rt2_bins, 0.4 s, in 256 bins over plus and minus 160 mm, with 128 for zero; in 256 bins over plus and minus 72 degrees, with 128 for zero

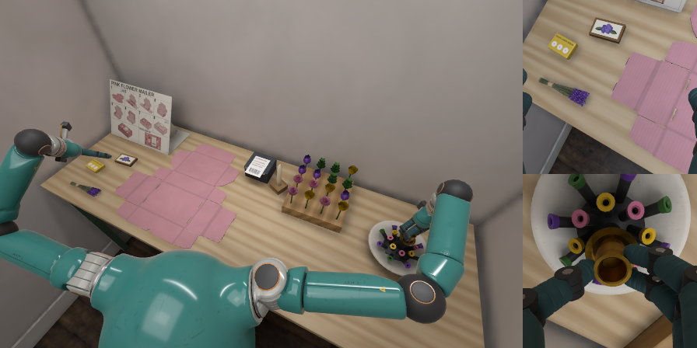R 321 -694 144, 0 1 -100, -34 94 1, 20, tips 0 -18 144, 12 19 146, -12 18 146. L 457 465 302, 60 23 -77, 8 -97 -23, 126, tips 0 75 145, 12 -74 147, -12 -74 147. Base. Camera -89 -236 898, 64 8 -76, 10 -100 -2

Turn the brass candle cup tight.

0 126 127 127 128 129 45 245 128 128 128 128 128 128 128 128 128 128 128 128 128 128 128 0 128 128 128 128 128 128 128 128 128 128 128 128
